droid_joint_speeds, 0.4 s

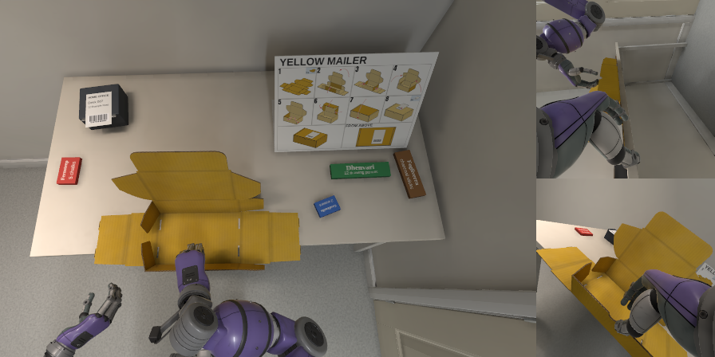R joints 59 19 -49 139 9 -107 44, 413 -12 902, 12 4 -99, 96 25 13, 28, tips 15 25 125, 21 68 126, 4 68 125, -12 69 122. L joints -21 29 16 129 102 -25 -139, 346 250 795, 86 11 -49, -22 96 -17, 59, tips 15 -10 125, 21 -84 126, 4 -84 126, -13 -85 121. Torso joints 389. Base. Camera 369 -189 1721, 32 -1 -95, 0 -100 1

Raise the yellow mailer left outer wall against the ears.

[-0.19, 0.10, -0.12, -0.06, -0.21, 0.26, 0.05, 0.75, 0.000, 0.005, 0.000, 0.000, -0.005, 0.000, 0.000, -0.004, 0.000, 0.000, -0.005, 0.000, 0.00, 0.00, 0.00, 0.00, 0.00, 0.00, 0.00, 0.38, 0.000, 0.000, 0.000, 0.000, 0.000, 0.000, 0.000, 0.000, 0.000, 0.000, 0.000, 0.000, 0.000, 0.000, 0.000, 0.000]
